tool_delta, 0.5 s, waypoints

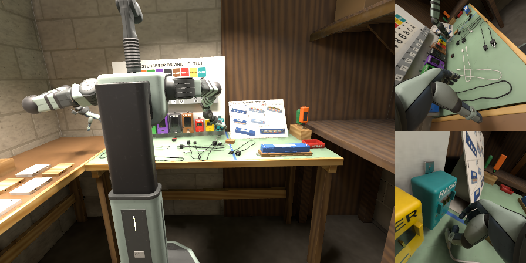R 161 389 1477, 2 87 48, 100 0 -4, 10, tips 15 23 90, 15 55 92, 5 36 62, -8 34 55. L -646 273 1223, 1 100 0, -92 1 -38, 81, tips 13 10 103, 18 -89 104, 3 -90 105, -11 -90 102. Base. Camera 447, -1 25 97, 100 5 0

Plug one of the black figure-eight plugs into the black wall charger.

R501501501501500501490t500506501i501491500m500500501r500499499 L500500500 B500500501
